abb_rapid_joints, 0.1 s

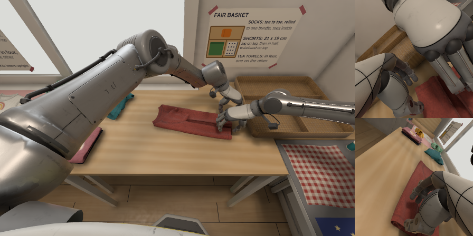R joints 64 62 -83 111 102 -33 -39, 560 -158 895, 1 7 -100, 6 100 7, 45, tips 14 20 134, 25 82 136, 6 82 135, -11 82 131. L joints 94 7 -136 51 17 34 85, 665 -162 896, 0 2 -100, 2 100 2, 46, tips 14 -20 134, 25 -82 135, 6 -82 135, -11 -82 132. Torso joints 793. Base. Head 9 52. Camera 132 8 1485, 61 9 -79, 15 -99 0
T_ROB_R: MoveAbsJ [63.5,61.7,-83.5,110.8,101.6,-33.3,-39.4], vmax, fine, tool0;
T_ROB_R: g_MoveTo 45.3;
T_ROB_R: Set_thumb [13.6,20.3,134.3];
T_ROB_R: Set_index [25.0,81.9,135.6];
T_ROB_R: Set_middle [6.3,81.7,135.5];
T_ROB_R: Set_ring [-11.4,82.4,131.4];
T_ROB_L: MoveAbsJ [93.7,6.8,-136.1,51.1,16.6,34.4,85.4], vmax, fine, tool0;
T_ROB_L: g_MoveTo 45.6;
T_ROB_L: Set_thumb [13.5,-19.8,134.1];
T_ROB_L: Set_index [24.9,-81.7,135.2];
T_ROB_L: Set_middle [6.3,-81.5,135.2];
T_ROB_L: Set_ring [-11.3,-81.8,131.7];
Set_torso [793.3];
Set_base [0.0,0.0,0.0];
Set_head [8.6,51.6];

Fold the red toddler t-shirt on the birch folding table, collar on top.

T_ROB_R: MoveAbsJ [62.5,60.2,-83.5,108.8,102.3,-34.0,-42.1], vmax, fine, tool0;
T_ROB_R: g_MoveTo 45.7;
T_ROB_R: Set_thumb [13.4,19.4,134.3];
T_ROB_R: Set_index [25.0,82.0,135.6];
T_ROB_R: Set_middle [6.3,81.8,135.4];
T_ROB_L: MoveAbsJ [89.9,5.0,-134.4,44.9,11.8,37.4,86.8], vmax, fine, tool0;
T_ROB_L: g_MoveTo 45.7;
T_ROB_L: Set_thumb [13.5,-19.6,134.1];
